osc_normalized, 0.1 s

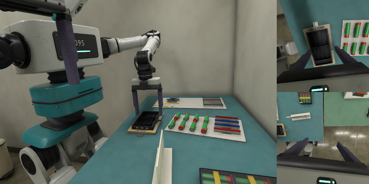R 371 -309 297, 0 0 -100, 0 -100 0, 128. L 330 181 57, 0 0 -100, 99 12 0, 106. Base. Camera 633 -452 329, -47 85 -23, 88 46 -10

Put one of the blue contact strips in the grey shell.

[0.000, 0.000, 0.000, 0.000, 0.000, 0.000, -1.00, 0.143, 0.030, 0.028, 0.002, 0.000, -0.184, -0.66, 0.000, 0.000, 0.000]
